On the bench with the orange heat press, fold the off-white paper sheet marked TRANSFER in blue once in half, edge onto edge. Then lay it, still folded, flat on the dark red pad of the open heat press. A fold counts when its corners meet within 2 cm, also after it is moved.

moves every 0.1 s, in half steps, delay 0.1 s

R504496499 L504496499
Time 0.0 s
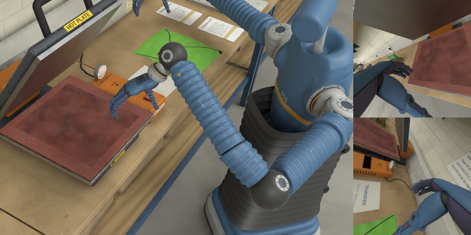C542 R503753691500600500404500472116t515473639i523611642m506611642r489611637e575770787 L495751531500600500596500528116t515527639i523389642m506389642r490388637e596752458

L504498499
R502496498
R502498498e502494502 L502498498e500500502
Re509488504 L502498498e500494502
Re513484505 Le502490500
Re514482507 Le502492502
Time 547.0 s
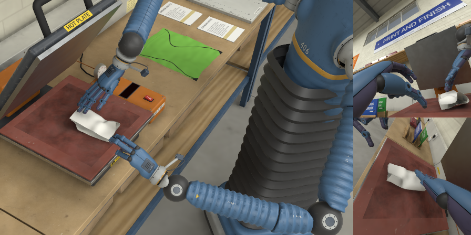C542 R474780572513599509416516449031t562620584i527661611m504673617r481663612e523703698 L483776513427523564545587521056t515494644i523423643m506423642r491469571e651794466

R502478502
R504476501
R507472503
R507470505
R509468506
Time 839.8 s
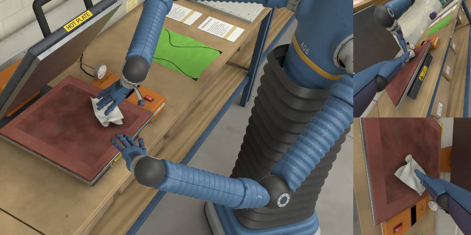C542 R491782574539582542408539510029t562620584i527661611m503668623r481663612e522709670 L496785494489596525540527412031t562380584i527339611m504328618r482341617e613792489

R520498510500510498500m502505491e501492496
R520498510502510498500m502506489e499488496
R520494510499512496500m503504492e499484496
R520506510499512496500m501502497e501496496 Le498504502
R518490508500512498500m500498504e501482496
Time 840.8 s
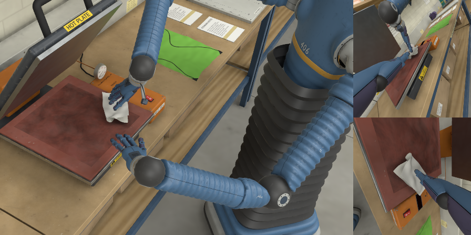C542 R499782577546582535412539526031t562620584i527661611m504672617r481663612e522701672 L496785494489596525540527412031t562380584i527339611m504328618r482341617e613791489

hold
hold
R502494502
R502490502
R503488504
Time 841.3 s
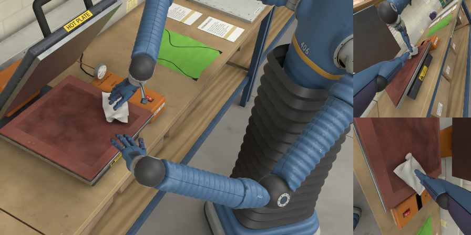C542 R499781577547581534412539526031t562620584i527661611m504672617r481663612e522700672 L496785494489596525540527412031t562380584i527339611m504328618r482341617e613791489

R503486504
R503486504
R503486504
R503484504e502488489
R503482504e502480491
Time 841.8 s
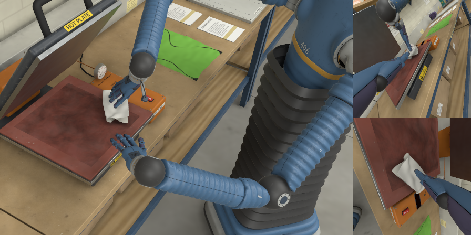C542 R500778577547581534412540526031t562620584i527661611m504672617r481663612e522698672 L496785494489596525540527412031t562380584i527339611m504328618r482341617e613792489

R504482501e503476487
R502478502e504472489
R505486503
R503478504
R503476505
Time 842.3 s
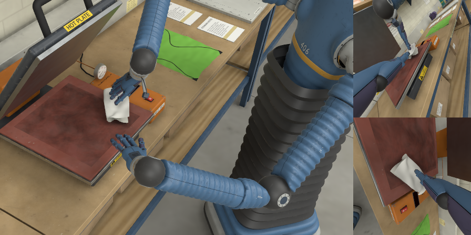C542 R500774577547581534412540526031t562620584i527661611m504672617r481663612e523692672 L496785494489596525540527412031t562380584i527339611m504328618r482341617e613792489

R506472511498496502500
R510466520499486506500
R515460532498478509500
R518460539498474511500
R516464546497472513500
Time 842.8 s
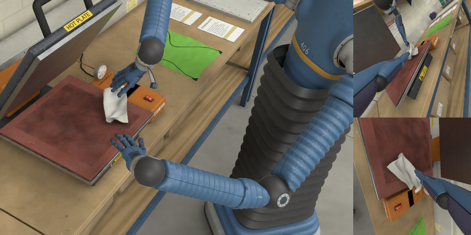C542 R502767582539584538408535515031t562620584i527661611m504672617r481663612e524687677 L496785494489596525540527412031t562380584i527339611m504328618r482341617e613792489

R511482551492470512500
R506500556488468513500
R504510558488468513500
R502514559488468511500e507528591
R502516557486468511500
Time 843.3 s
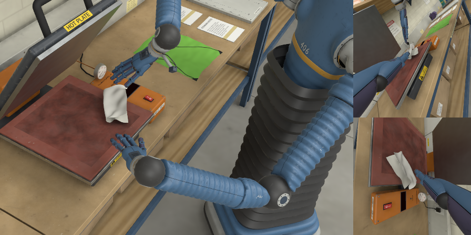C542 R502767597514591539404523482031t562620584i527661611m504672617r481663612e526684702 L496785494489596525540527412031t562380584i527339611m504328618r482341617e613792489

R502518557486468511500
R502516559486468513500
R500516559486468513500
R500516559486470513500
R502518559486470511500
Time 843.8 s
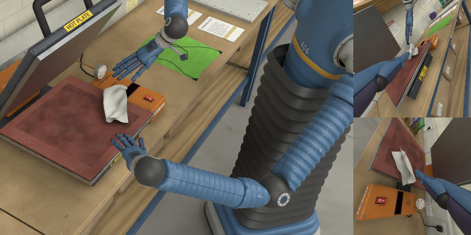C542 R501772611492596529412507452031t562620584i527661611m504672617r481663612e533690729 L496785494489596525540527412031t562380584i527339611m504328618r482341617e613791489

R502518559486468511500
R500518557486468511500
R494524548484468510500
R490532539481468506500
R486540530480470504500
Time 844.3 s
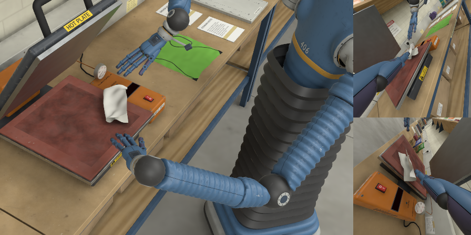C542 R499779624477597510431491428031t562620584i527661611m504672617r481663612e546699754 L496785494489596525540527412031t562380584i527339611m504328618r482341617e613791489

R483540524480470502500
R482542522478470501500e534526544
R480542523478470501500
R481542524478470503500
R482542522478470503500
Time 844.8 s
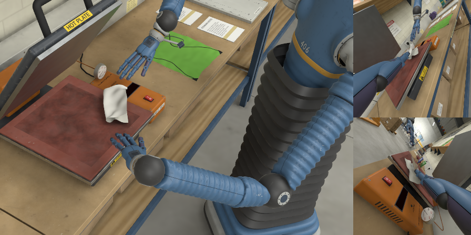C542 R494789629476596488451477416031t562620584i527661611m504672617r481663612e554705765 L496785494489596525540527412031t562380584i527339611m504328618r482341617e613791489

R482544520478470501500e499474496 Le496500501
R481536518480472502500e483444477
R488518513488484502500e483456475
hold
R504496497500500498500
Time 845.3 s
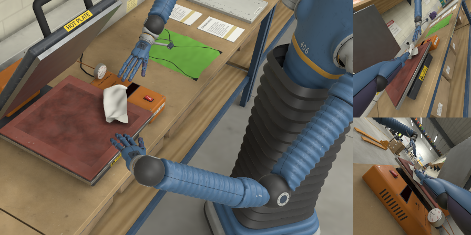C542 R490799633479592468471463412031t562620584i527661611m504672617r481663612e556699766 L496785494490596525540527412031t562380584i527339611m504328618r482341617e613792489

R504494497
hold
hold
hold
R504496497
R503496495
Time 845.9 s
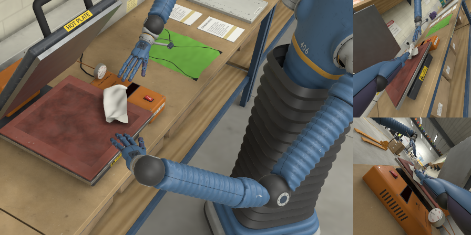C542 R490799632479592468470463412031t562620584i527661611m504672617r481663612e555698765 L496785494490596525540527412031t562380584i527339611m504328618r482341617e613792489

hold
hold
L501498504
L491498535500506502500
L479496568500512502500
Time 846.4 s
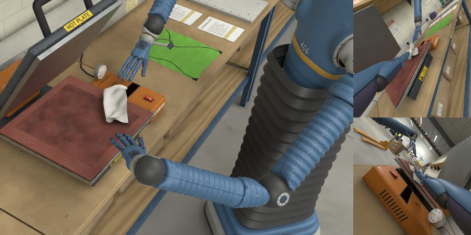C542 R490799632479592468470463412031t562620584i527661611m504672617r481663612e555698765 L496785495489596525539527412031t562380584i527339611m504328618r482341617e613792489

L473496585500514500500e462496541
L473496587498514500500e460494543
L473496587500514502500e462494543
L475496585500514502500e462492543
L474498583500514500500e460492543
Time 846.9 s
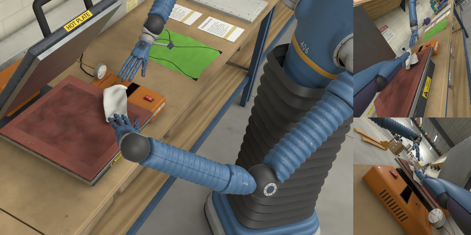C542 R490799632479593468470463412031t562620584i527661611m504672617r481663612e555698765 L488785520492596525526527407031t562380584i527339611m504328618r482341617e603791501

L475496585500514500500e461488539
L475496585500514502500e467478517
L473494585500514502500e469472510
L474498583500514502500e469466507
L476498579502512502500e468466505
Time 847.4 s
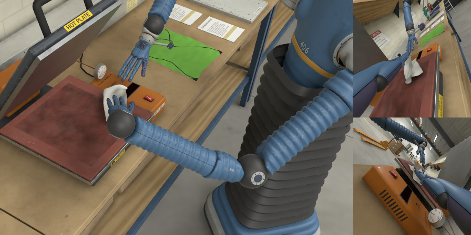C542 R490799632479592468470463412031t562620584i527661611m504672617r481663612e555698765 L481785542495597526515526405031t562380584i527339611m504328618r482341617e597787506

L486496548e478476503
L497496515502502500500
L504496499
L504496497500500502500
hold
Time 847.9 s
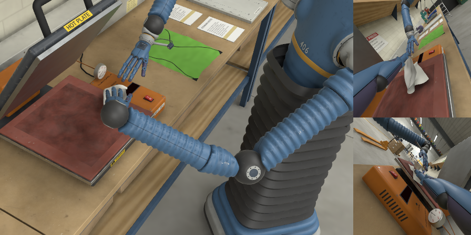C542 R490799632479592468470463412031t562620584i527661611m504672617r481663612e555699765 L478785550496596527511527404031t562380584i527339611m504328618r482341617e593783506

L499504504
L496514509502500500500
L494518511
L494518509502500502500
L497516507502500502500
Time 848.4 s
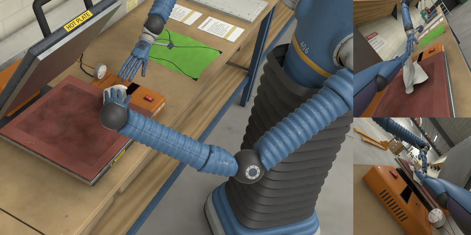C542 R490799632479592468470463412031t562620584i527661611m504672617r481663612e555699765 L476789553496596528510528405031t562380584i527339611m504328618r482341617e592784508

L500514502e499494496
L502512500e501490485
L504512499e501490485
L504514499
L504510497
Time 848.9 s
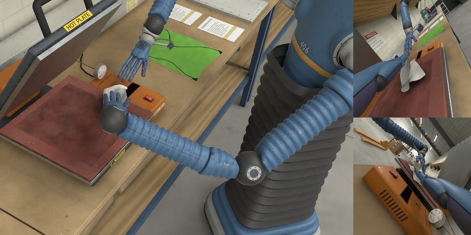C542 R490799632479592468470463412031t562620584i527661611m504672617r481663612e555699765 L476794553496596528510528405031t562380584i527339611m504328618r482341617e594783505

L504512499
L504512499
L502512500
L502512500
L504512499
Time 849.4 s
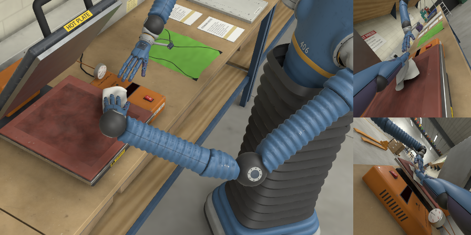C542 R490799632479592468470463412031t562620584i527661611m504672617r481663612e555699765 L476797553496596528511528405031t562380584i527339611m504328618r482341617e595784505

L504510499
L504510499
L502510500
L502510500
L502508500
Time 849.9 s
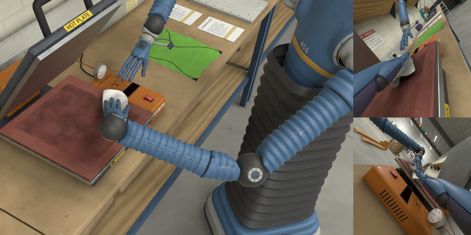C542 R490799632479592468470463412031t562620584i527661611m504672617r481663612e555699765 L476802553496596528510528405031t562380584i527339611m504328618r482341617e595786505

L504508499
L504508499
L502508500r500496495
L502508500r500496495
L502506500r500500499
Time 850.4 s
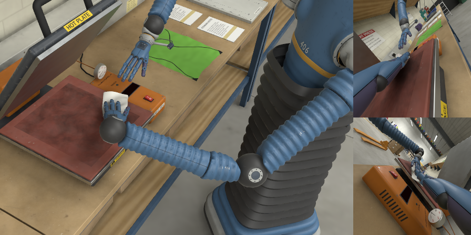C542 R490799632479592468470463412031t562620584i527661611m504672617r481663612e555699765 L476804554495596529510529405032t562380584i527339611m504328617r482339615e596786506

L504506499r500500498
Lr500500497
Lm500501502
Lr500497492
Lr500496493
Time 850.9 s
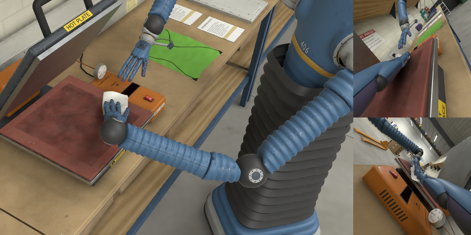C542 R490799632479592468470463412031t562620584i527661611m504672617r481663612e555699765 L476805554495595529510530405033t562380584i527339611m504326615r482337610e596787506

Lm500503504r500500501
Lm500504504r500503505
R506498499 Li500501501m500504505r500505507
R513512495 Lm500505505r500502504
R521526492502500498500
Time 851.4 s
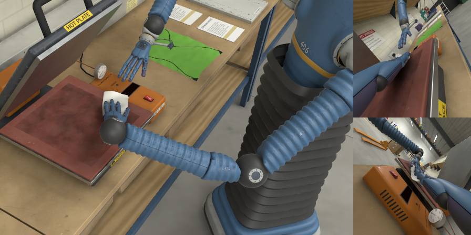C542 R491799632479592468470463412031t562620584i527661611m504672617r481663612e555699765 L476805554495595529510530405033t562380584i527339611m504326616r481338611e596787506

R526536488503500495500 Lm500505505r500500501
R528534486503500495500 L502502498m500505506
R528536488503500495500 Lm500505506
R526532488503500495500 Lm500506506
R515522485 Li499501501m500506507r500500501
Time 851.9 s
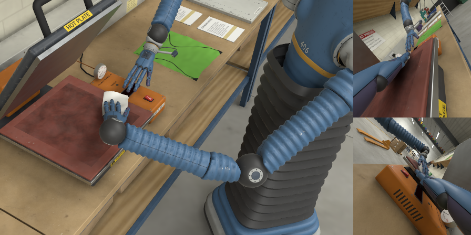C542 R498810629484594471468467411031t562620584i527661611m504672617r481663612e554710765 L476805554495595530510530405032t562380584i527339611m504326616r482337612e596787506

R505510483 Lm500507507
R496502480
R496500480 Lm500507507r500499498
R494498483 Lr500498497
R495498485 Lm500507508
